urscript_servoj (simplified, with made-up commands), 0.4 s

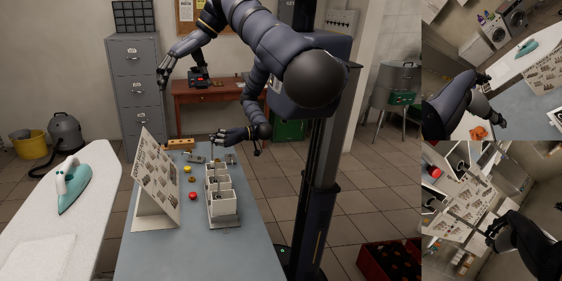R joints 10 36 -92 122 -78 -90 5, 336 -128 273, 81 -59 -5, 59 81 -2, 3, tips 15 36 124, 24 55 125, 7 54 125, -9 40 59, -20 38 56. L joints 111 60 -73 126 85 -97 64, 442 218 611, 0 0 -100, -100 0 0, 96, tips 15 12 123, 21 -106 124, 4 -106 125, -13 -107 122, -28 -104 102. Torso joints 934. Base. Camera 450 927 807, -9 -88 -46, -99 11 -2
right: servoj([0.1754, 0.6367, -1.5982, 2.1367, -1.3662, -1.5634, 0.0875])
right: rq_move(247)
right: set_thumb([0.015, 0.036, 0.124])
right: set_index([0.024, 0.055, 0.125])
right: set_middle([0.007, 0.054, 0.125])
right: set_ring([-0.009, 0.040, 0.059])
right: set_little([-0.020, 0.038, 0.056])
left: servoj([1.9386, 1.0477, -1.2756, 2.1912, 1.4896, -1.6939, 1.1182])
left: rq_move(0)
left: set_thumb([0.015, 0.012, 0.123])
left: set_index([0.021, -0.106, 0.124])
left: set_middle([0.004, -0.106, 0.125])
left: set_ring([-0.013, -0.107, 0.122])
left: set_little([-0.028, -0.104, 0.102])
set_torso([0.934])
set_base([0.000, 0.000, 0.0000])

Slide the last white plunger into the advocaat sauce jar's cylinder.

right: servoj([0.1720, 0.6353, -1.5986, 2.1177, -1.3700, -1.5604, 0.1049])
right: rq_move(255)
right: set_thumb([0.016, 0.050, 0.120])
right: set_index([0.023, 0.049, 0.123])
right: set_middle([0.006, 0.048, 0.122])
right: set_ring([-0.010, 0.040, 0.058])
right: set_little([-0.019, 0.038, 0.056])
set_base([0.000, 0.000, -0.0001])
